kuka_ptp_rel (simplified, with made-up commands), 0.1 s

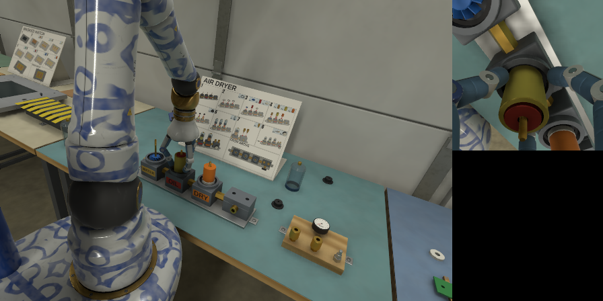R joints -35 8 -22 129 4 44 70, 380 83 90, 0 0 -100, 50 -87 0, 44, tips 0 -30 147, 26 15 147, -26 15 147. Torso joints 507. Base. Camera -152 -301 510, 80 36 -48, 47 -87 13

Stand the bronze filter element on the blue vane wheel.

PTP_REL {A1 -0.04, A2 -0.17, A3 0.00, A4 0.24, A5 -0.09, A6 -0.08, A7 0.09}
GRIP(44.4)
